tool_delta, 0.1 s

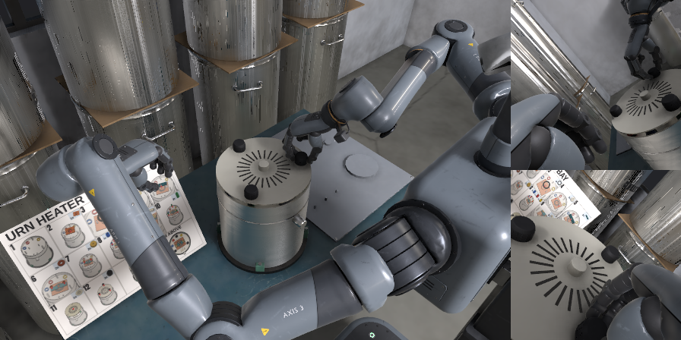R 115 703 754, 1 100 0, -91 1 42, 23, tips 16 27 123, 25 68 124, 6 66 124, -14 43 56. L -196 618 598, 18 94 30, -49 34 -80, 20, tips 17 -29 123, 25 -65 125, 6 -65 124, -14 -66 121. Base. Camera 991, 0 70 71, 100 0 0

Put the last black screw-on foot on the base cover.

R501501501500500551485t502509498i500495499m500496499r500499500 L500500500500500500501t500501500i500500500m500500500r500500500 B500500500
